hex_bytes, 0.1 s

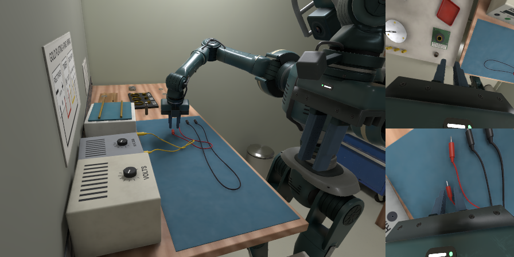R -60 414 944, -4 96 29, 99 1 12, 20. L 190 179 312, -9 100 -3, -34 0 94, 20. Base. Camera 453, 2 41 91, 100 -5 0

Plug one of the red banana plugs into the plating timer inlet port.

7DF7EE82C800800800D1C800800800800800800D1E800800800
